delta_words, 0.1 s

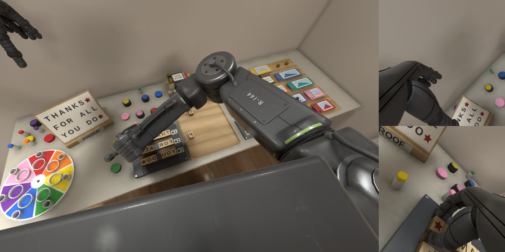R -205 551 229, 0 100 0, -34 0 94, 26, tips 12 20 105, 20 58 105, 5 58 105, -9 36 47, -18 35 43. L -345 193 297, 0 100 0, 22 0 -98, 81, tips 13 10 103, 18 -89 104, 3 -90 105, -11 -90 102, -24 -88 86. Base. Head -13 61. Camera 586, 0 88 48, 100 0 0

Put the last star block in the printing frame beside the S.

R up 18 open 5t500497500i500502500m500503500r500500500l500500500 L tipaway 0
